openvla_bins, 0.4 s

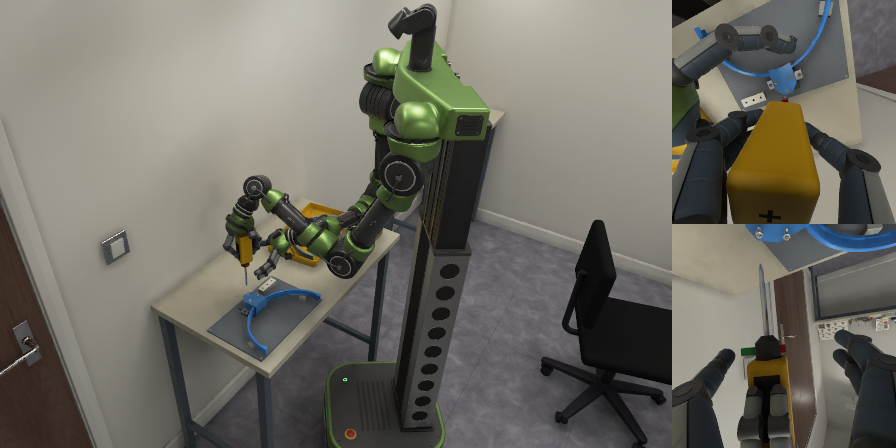R -276 126 1711, -79 59 -20, 54 49 -68, 110, tips 0 -64 145, 12 63 147, -12 62 147. L -299 89 1694, -1 80 60, -84 32 -43, 35, tips 0 24 144, 12 -28 146, -12 -28 147. Base. Camera 2132, 4 -82 -57

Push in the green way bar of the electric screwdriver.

126 129 128 128 128 128 222 128 128 128 128 128 128 128 128 128 128 128 128 128 128 128 40 128 128 128 128 128 128 128 128 128 128 128 128
